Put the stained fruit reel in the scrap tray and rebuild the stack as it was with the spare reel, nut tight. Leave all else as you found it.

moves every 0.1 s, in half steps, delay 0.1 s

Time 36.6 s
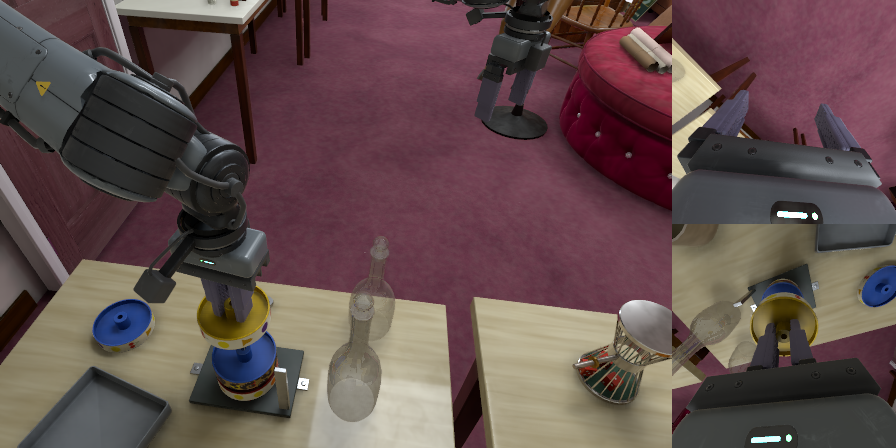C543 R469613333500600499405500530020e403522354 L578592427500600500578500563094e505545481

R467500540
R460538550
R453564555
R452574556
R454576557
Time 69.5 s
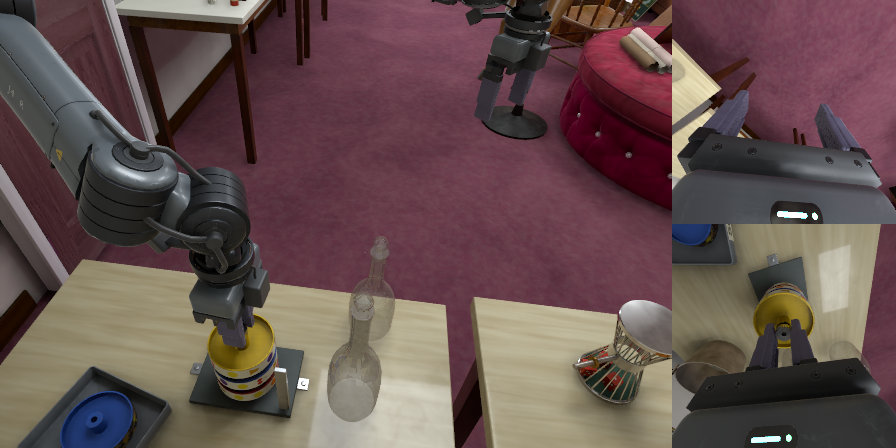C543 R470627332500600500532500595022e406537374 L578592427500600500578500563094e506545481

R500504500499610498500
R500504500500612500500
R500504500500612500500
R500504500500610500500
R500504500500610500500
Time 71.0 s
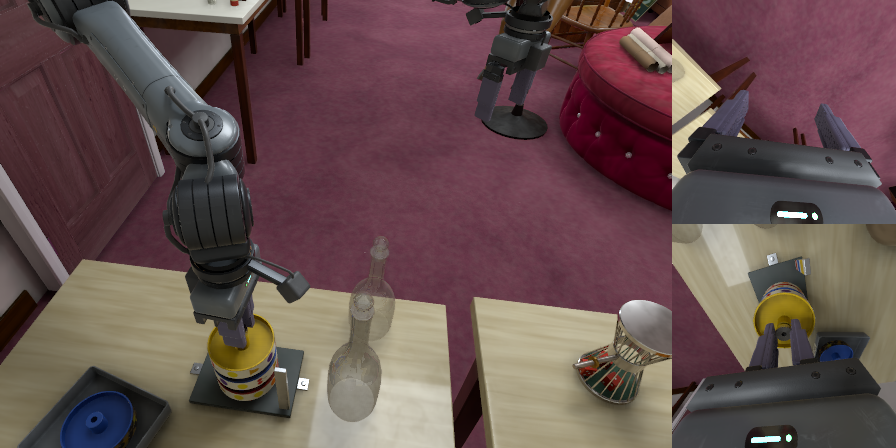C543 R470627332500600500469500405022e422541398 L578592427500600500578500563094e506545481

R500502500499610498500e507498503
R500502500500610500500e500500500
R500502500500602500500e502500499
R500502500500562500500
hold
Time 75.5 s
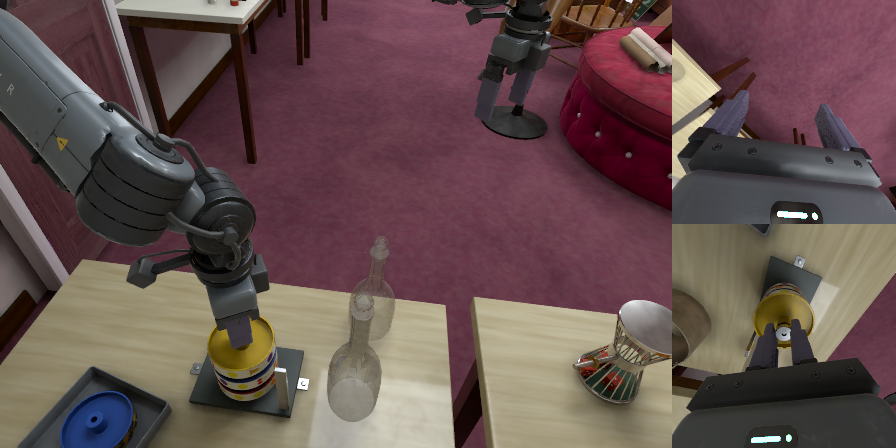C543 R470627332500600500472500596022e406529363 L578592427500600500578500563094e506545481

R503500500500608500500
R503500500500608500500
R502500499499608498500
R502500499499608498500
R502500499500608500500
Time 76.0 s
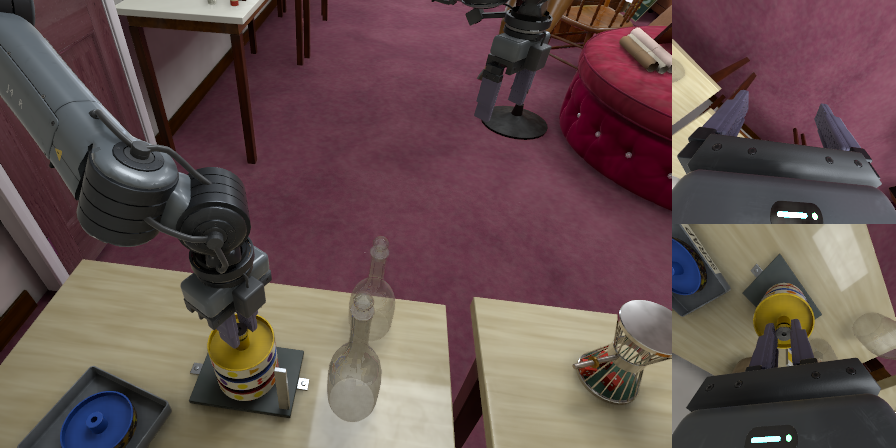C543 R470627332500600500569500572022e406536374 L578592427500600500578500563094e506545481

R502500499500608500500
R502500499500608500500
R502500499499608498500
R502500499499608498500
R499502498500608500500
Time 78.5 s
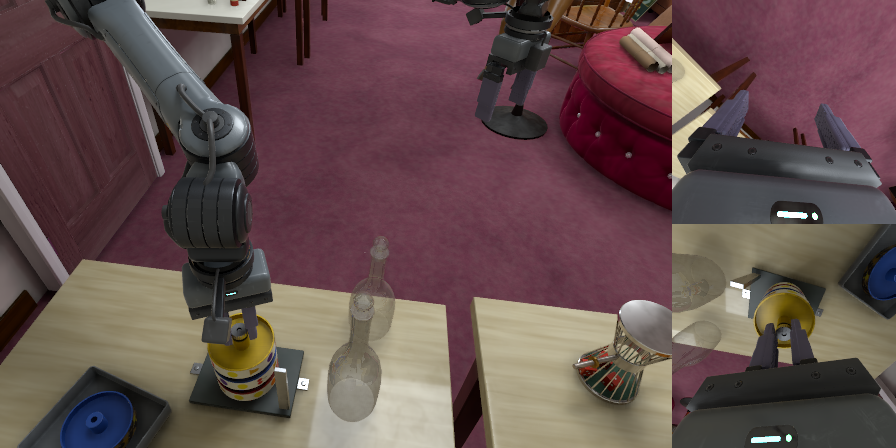C543 R470627331500600500407500463022e426540399 L578592427500600500578500563094e506545481

R498502501500388500500
R498502501500388500500
R502498499500388500500
R502500499500390500500
R502500499499392498500
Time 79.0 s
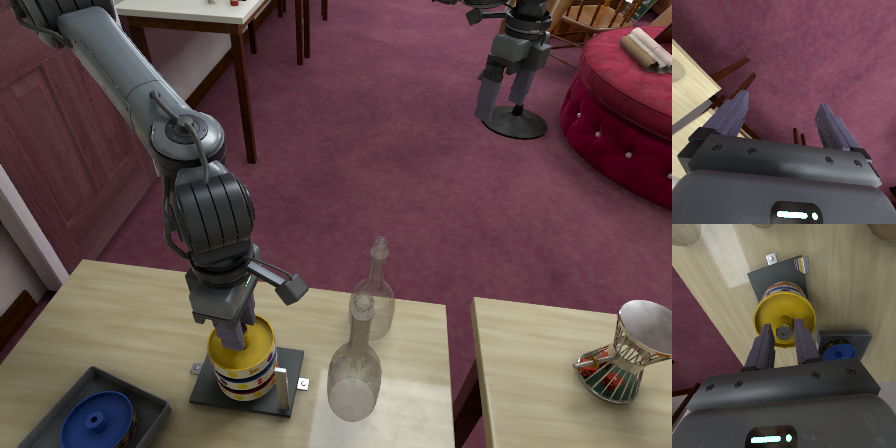C543 R470627332500600500487500401030e417542397 L578592427500600500578500563094e506545481

R500500500500392500500
R498500501500392500500
R500498500502394499500
R500500500502394499500e481496467
R502500499500394500500
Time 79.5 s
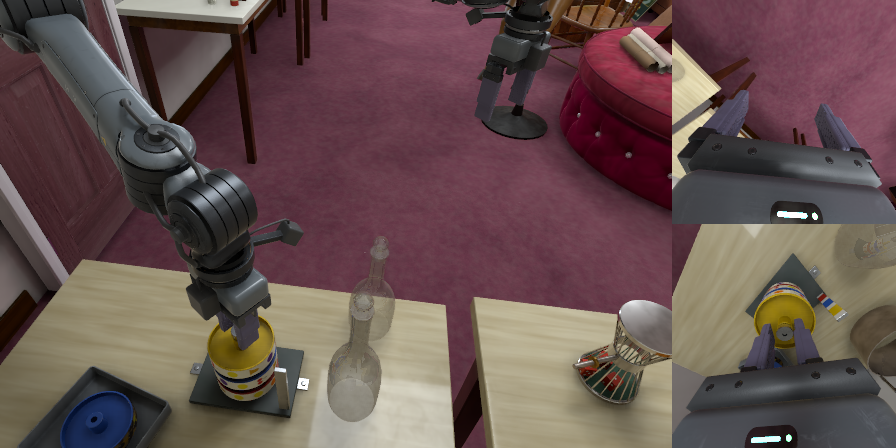C543 R470627332500600500579500439030e410543392 L578592427500600500578500563094e506545481

R499500498500394500500
R500500500502394499500
R502500499502392499500
R502500499500392500500
R500500500501394502500
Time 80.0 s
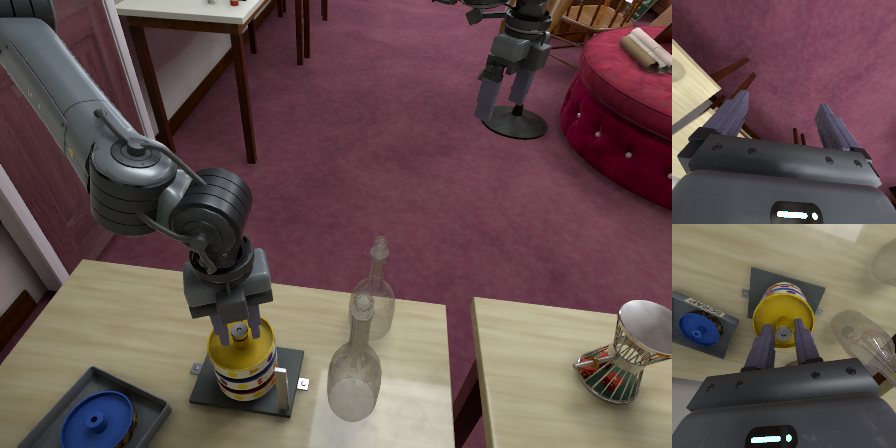C543 R470627332500600499593500538030e406540381 L578592427500600500578500563094e506545481

R500500500501394502500e500472448
R500498500502394499500
R499498498502394499500
R500500500500394500500
R500500500500394500500
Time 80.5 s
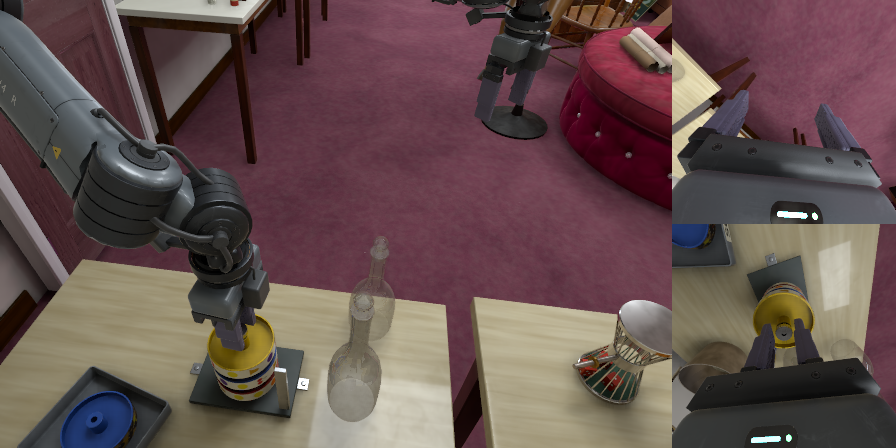C543 R470627332500600500515500599030e405533368 L578592427500600500578500563094e506545481

R500500500501392502500
R500500500501392502500
R503500500500394500500
R500500500500394500500
R500500500500400500483
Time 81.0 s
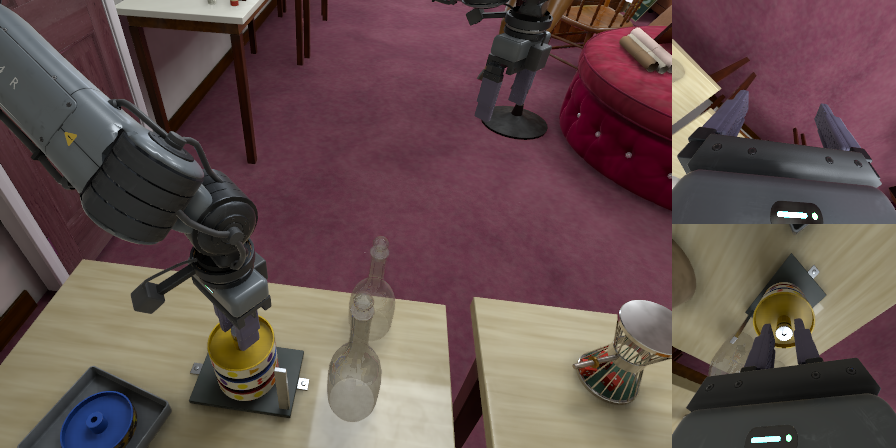C543 R470627332500600500422500563030e408526360 L578592427500600500578500563094e506545481

R500500500500440500500
R500500500500492500500
R500500500502546499500
R500500500500588500500
R500500500500606500500
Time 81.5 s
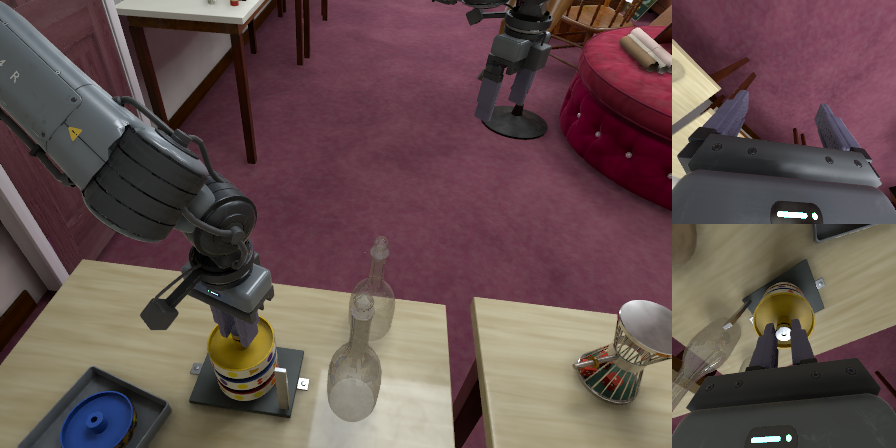C543 R470627332500600500415500553022e408524357 L578592427500600500578500563094e506545481

R500500500500610500500
R500500500500608500500
R500500500500606500500
R500500500500608500500
R500500500500608500500
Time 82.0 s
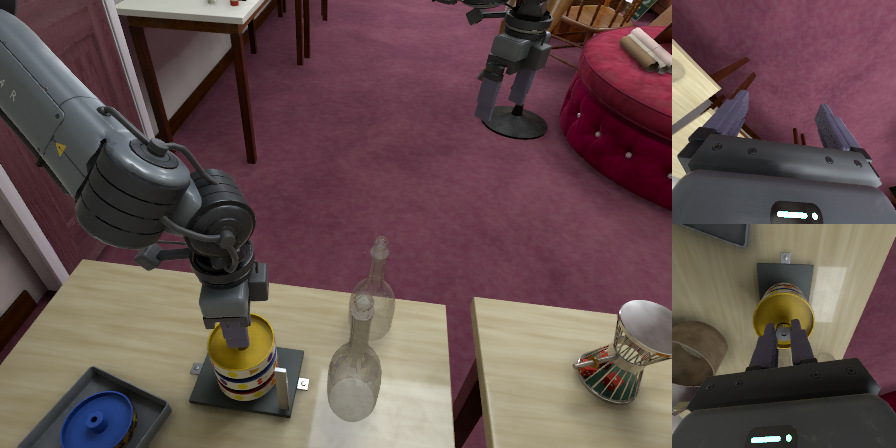C543 R470627332500600500504500600022e406531365 L578592427500600500578500563094e506545481

R500500500499608498500
R500500500499608498500
R500500500500606500500
R500500500500606500500
R500500500500608500500
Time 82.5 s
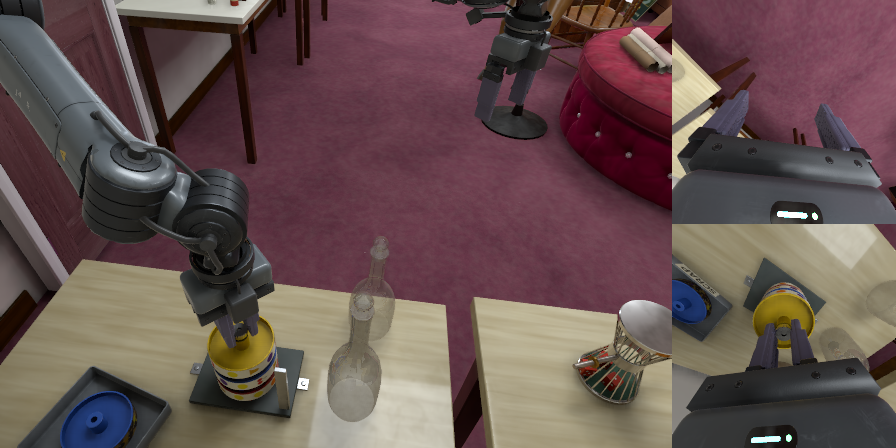C543 R470627332500600500588500547022e406537376 L578592427500600500578500563094e506545481

R500500500500608500500
R500500500500608500500
R500500500500608500500
R500500500500606500500
R500500500500606500500
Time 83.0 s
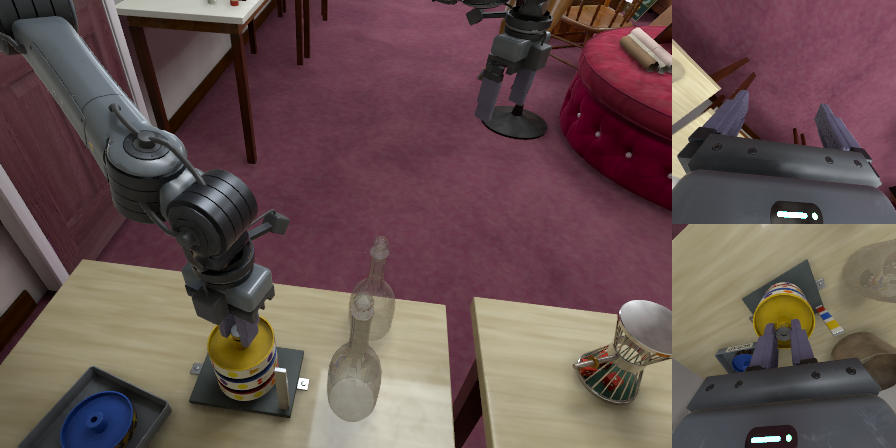C543 R470628332500600500585500447022e408542388 L578592427500600500578500563094e506545481

R500500500500608500500
R500500500500608500500
R500500500500608500500e520500518
R500500500500606500500
R500500500500606500500
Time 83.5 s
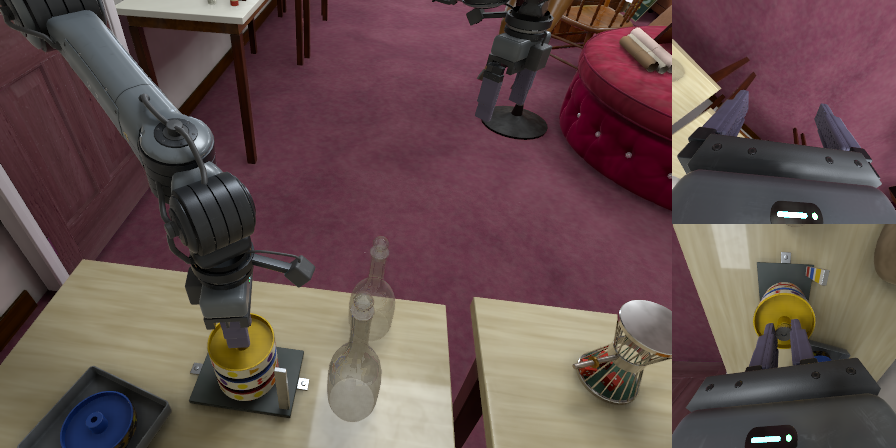C543 R470628332500600500498500400022e414543396 L578592427500600500578500563094e506545481

R500500500500608500500
R500500500500606500500
R500500500500606500500e539486507
R500500500500608500500e532488504
R498500501500600500500e518492502
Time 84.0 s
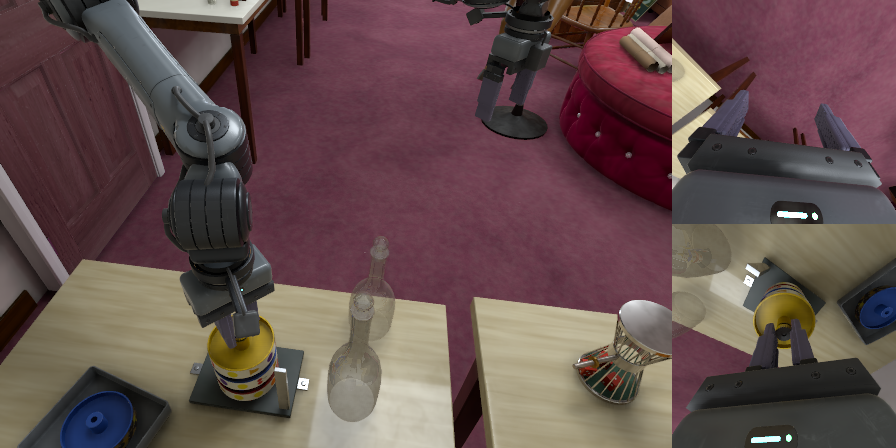C543 R470628332500600500413500452022e424540399 L578592427500600500578500563094e506545481

R498500501500560500500
R498500501500520500500
hold
hold
R500500500500496500510
R500500500500486500508
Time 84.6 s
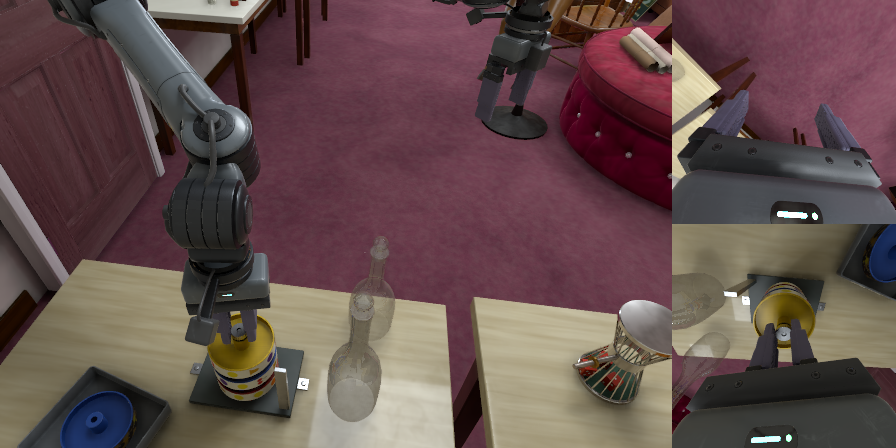C543 R470628332500600500401500488022e427539399 L578592427500600500578500563094e506545481

R500500500500448500500e494504499
R500500500500410500500
R502500499500394500500
R499500498500392500500
R500500500499392498500
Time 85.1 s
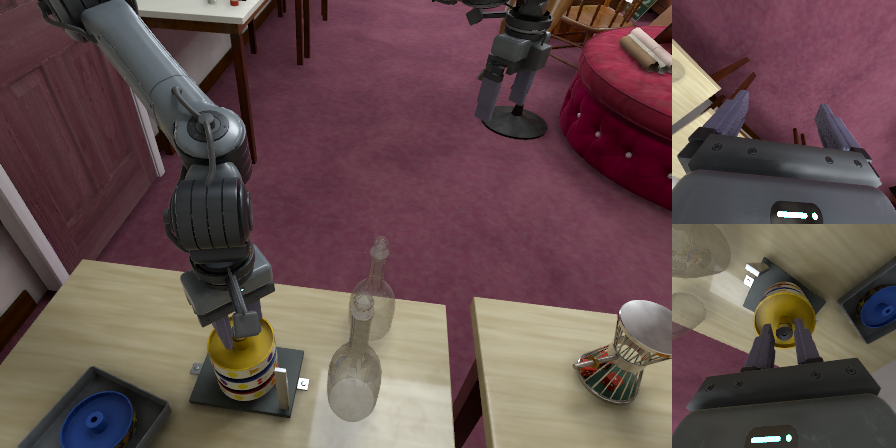C543 R470628332500600500424500435030e422541398 L578592427500600500578500563094e506545481

R502498499499392498500
R500500500500392500500
R502500499502394499500
R500500500502394499500
R500500500500394500500
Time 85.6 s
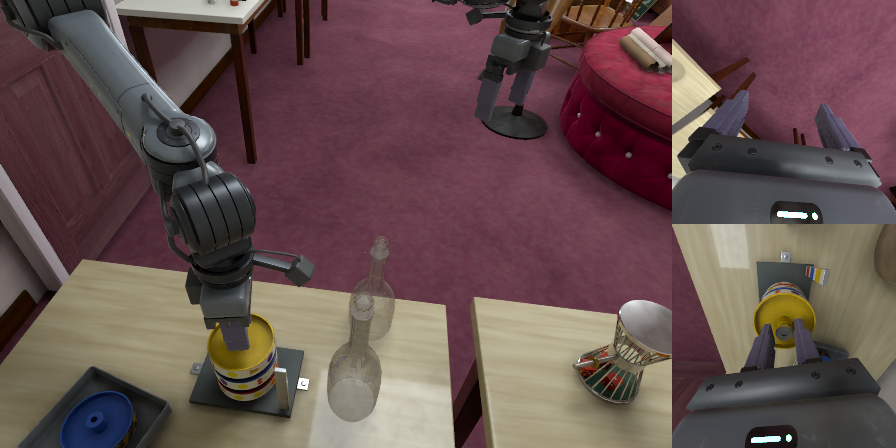C543 R470628332500600500518500402030e414543395 L578592427500600500578500563094e506545481

R500500500500394500500e476496470
R500500500502392499500
R499500498502392499500
R502500499502394499500
R503500500500394500500
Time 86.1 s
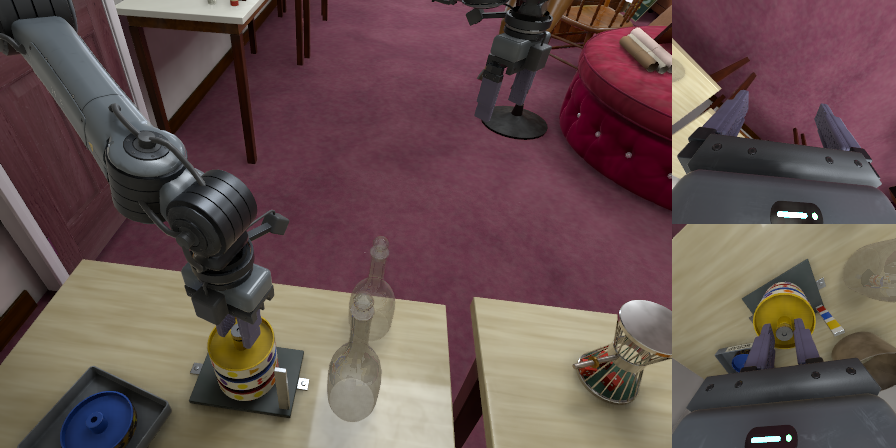C543 R470628332500600500594500466030e408542388 L578592427500600500578500563094e506545481

R502498499500394500500
R500500500502394499500e494480450
R500500500502394499500
R499500498500394500500
R500500500500394500500
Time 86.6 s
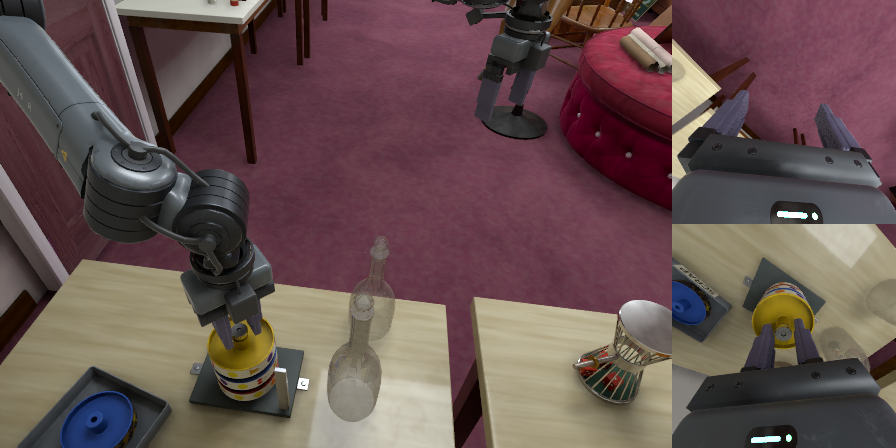C543 R470628332500600500577500564030e406537376 L578592427500600500578500563094e506545481

R500500500501392502500
R500498500501392502500
R502498499500394500500
R500500500500394500500
R498500501500392500500
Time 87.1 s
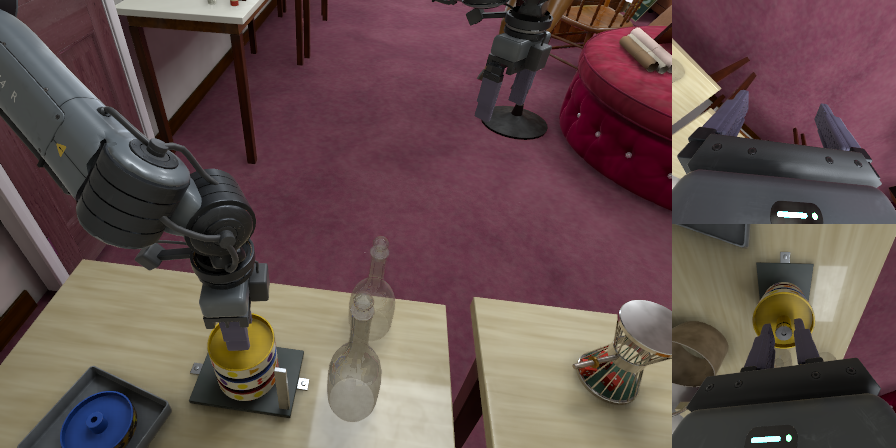C543 R471628332500600500484500599030e406530365 L578592427500600500578500563094e506545481

R500500500500394500500
R502500499501394502500
R503500500501400502483
R500500500500440500500
R497500500500492500500
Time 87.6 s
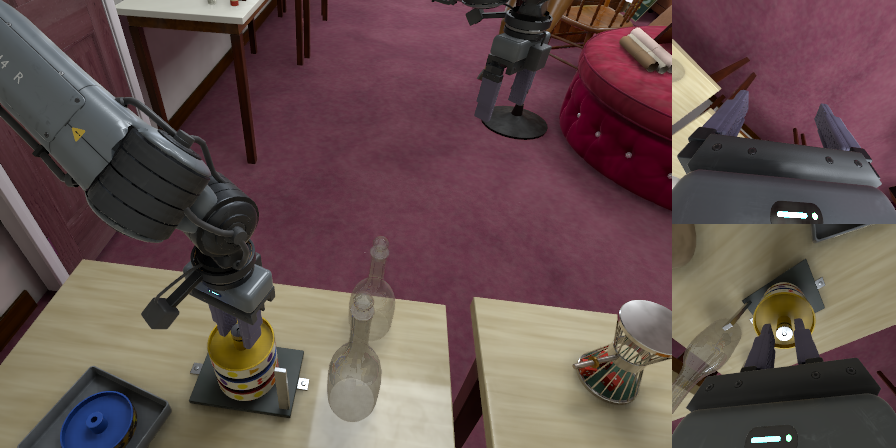C543 R471628332500600500408500538030e409524357 L578592427500600500578500563094e506545481

R498500501502548499500
R501500502502590499500
R501500502500606500500
R501500502500608500500
R501500502500608500500
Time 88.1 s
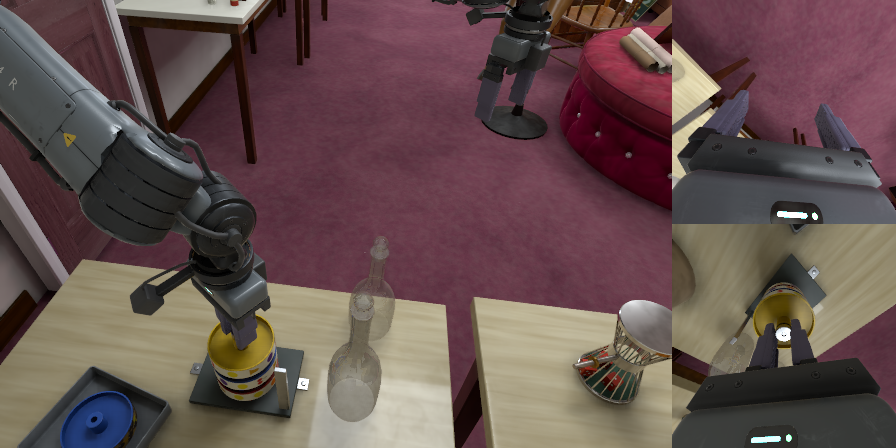C543 R470628332500600500437500577022e407527360 L578592427500600500578500563094e506545481

R501500502500608500500
R501500502500608500500
R503500500500608500500
R502500499500608500500
R502500499499608498500
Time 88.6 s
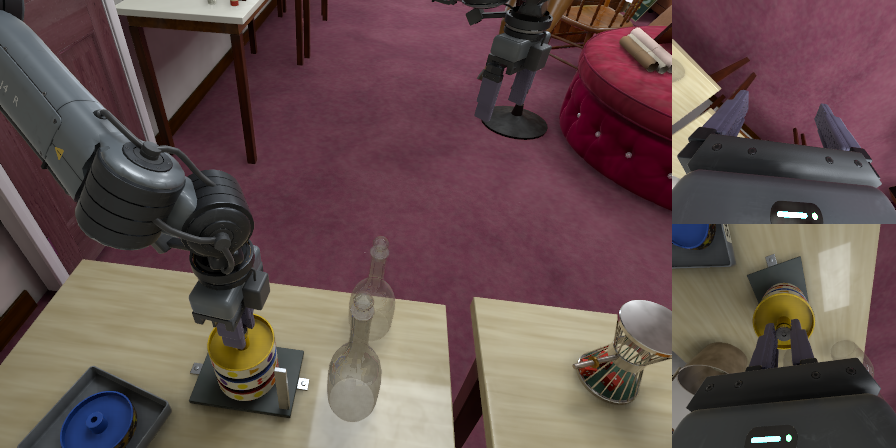C543 R470628332499600500535500594022e406533369 L578592427500600500578500563094e506545481

R502500499499608498500
R502500499500608500500
R500500500500610500500
R500500500499610498500
R500500500499610498500
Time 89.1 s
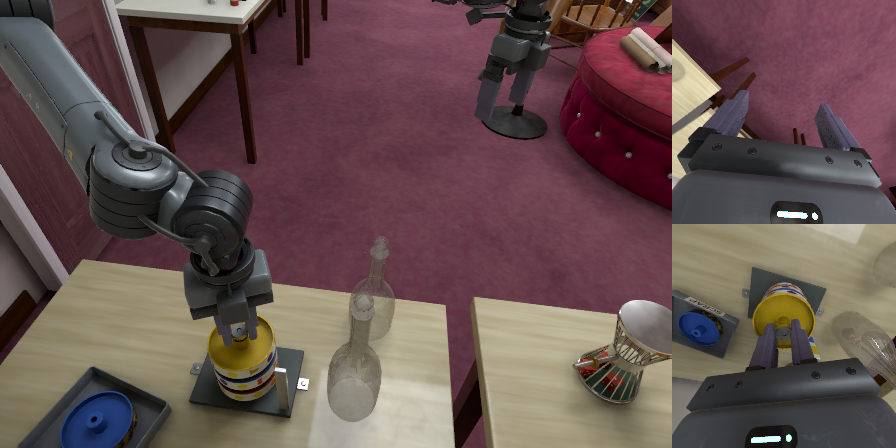C543 R470628332499600500598501519022e406540381 L578592427500600500578500563094e506545481

R500500500500612500500
R500500500500610500500
R500500500500610500500
R500500500498608501500
R500500500498610501500e517502520
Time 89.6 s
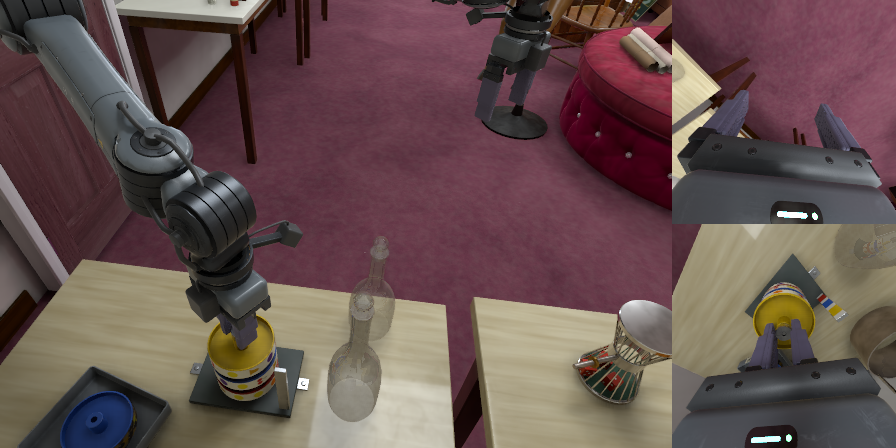C543 R470628332500600501566500424023e410543392 L578592427500600500578500563094e506545481

R500500500500610500500
R500500500500608500500
R500500500498610501500
R502500499500602503500
R500500500501564502500
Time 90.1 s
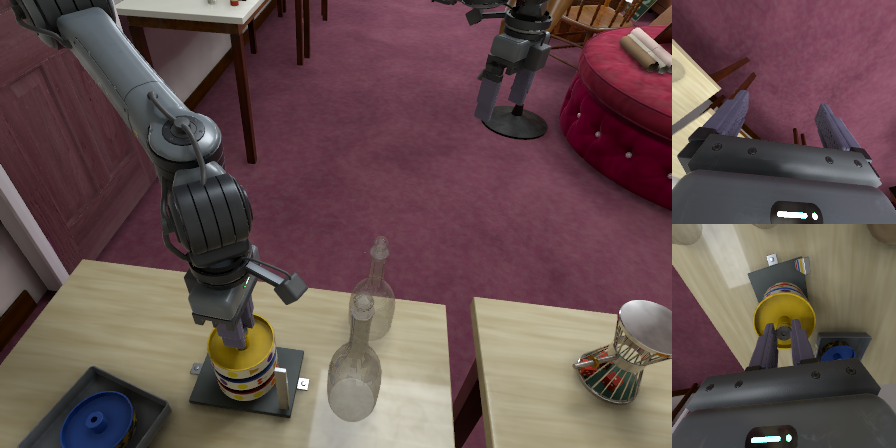C543 R470628332500600500468500405023e417543398 L578592427500600500578500563094e506545481

R500500500500524500500
hold
hold
R500500500500498500510
R500500500500496500508
